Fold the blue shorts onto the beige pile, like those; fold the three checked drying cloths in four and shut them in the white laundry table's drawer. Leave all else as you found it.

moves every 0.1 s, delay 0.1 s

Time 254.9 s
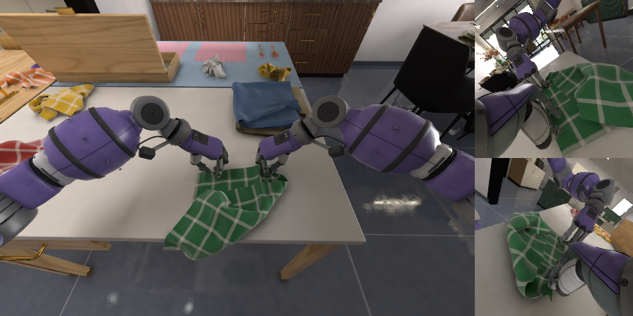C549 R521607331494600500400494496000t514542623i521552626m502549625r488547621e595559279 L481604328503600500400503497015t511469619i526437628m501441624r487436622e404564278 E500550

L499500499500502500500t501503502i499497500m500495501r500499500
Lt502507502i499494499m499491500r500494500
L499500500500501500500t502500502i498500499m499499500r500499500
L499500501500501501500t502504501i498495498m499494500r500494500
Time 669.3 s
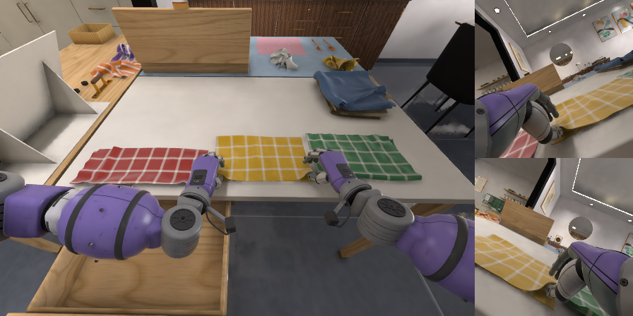C550 R550605332477579556497442581020t515530624i521564625m504565625r487565621e616563236 L486604328519579558503558419020t515471625i521436625m504436625r487435622e405560280 E500550

R515498493 L486498494
R519495492 L482495494
R520493492499500500500t500497500i500503500m500502500r500502500 L480493494498500500500t500502500i500498500m500498500r500498500
R519488494497499500500m500503500 L480488496496500500500t500503500i500497500m500497500r500497500
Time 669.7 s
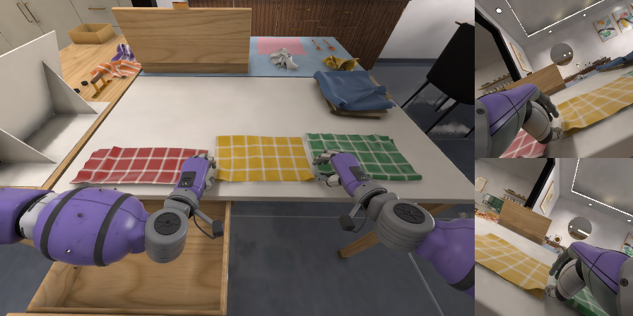C550 R557603329477579556497442581020t515529624i521564625m504565625r487565621e619557233 L479603326519579558503558419020t515471625i521436625m504435625r487435622e400558277 E500550

R515484497494498500500m500502500 L483484499495502500500t500502500i500498500m500498500r500498500
R509481499492495498500t500497500i500503500m500503500r500503500 L489480505494505501500t500503500i500497500m500497500r500497500e482472493
R505479500492492497500 L492479509493508502500e484469493
R503479501492490496500 L495479511493509503500e486470494
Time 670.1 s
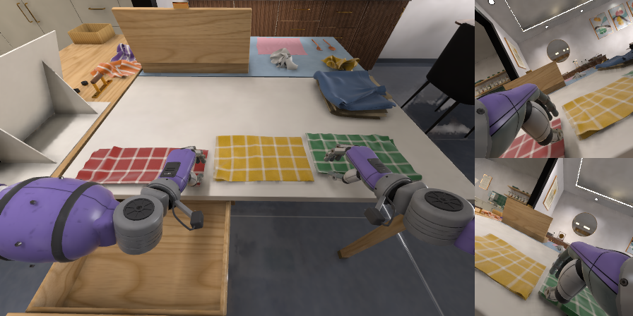C549 R562596327476584548492449586027t515526624i521568625m504568625r487568621e623543233 L473596326521584551498552415027t515474624i521433625m504432625r487432622e391550272 E500550

R502481501493489496500t500498500i500502500m500502500r500502500 L497481511494510503500t500502500i500498500m500498500r500498500e489473494
R501484501493489496500t500497500i500502500m500502500r500502500 L498484511494510503500t500503500i500497500m500498500r500497500
R501485501494489496500 L498484511495511503500
R500487501494489497500 L499487511495510503500
